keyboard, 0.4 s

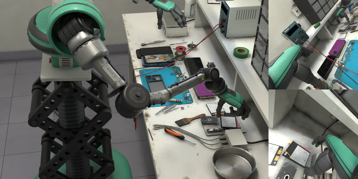R 363 1058 1310, 1 100 1, 100 -1 -8, 78, tips 15 0 124, 24 93 126, 6 93 125, -10 40 66, -21 39 59. L 156 914 1783, 27 95 -15, -84 31 46, 96, tips 15 12 123, 21 -106 124, 4 -106 125, -13 -107 122, -28 -104 102. Base. Camera 1888, -1 58 81, 100 1 0

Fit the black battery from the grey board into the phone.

R> d3 f20 w4 q8 z9 thumb 0 -1 0 index 0 2 0 middle 0 1 0
